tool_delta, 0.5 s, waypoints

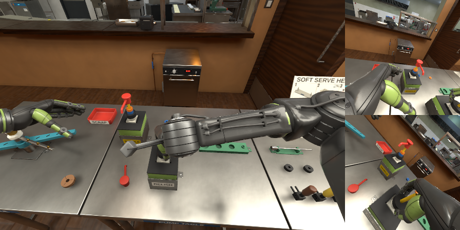R -28 413 274, -1 100 1, -28 -1 96, 38, tips 15 19 124, 24 72 126, 6 72 125, -10 41 57, -22 41 52. L -303 321 321, 76 64 11, 15 0 -99, 96, tips 15 12 123, 21 -106 124, 4 -106 125, -13 -107 122, -28 -104 102. Base. Head 11 43. Camera 1437, 0 68 73, 100 0 0

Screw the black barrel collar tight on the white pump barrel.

R501500500500500603485t503518497i499490498m500492498r499502498l500501499 L500500500 B500500500
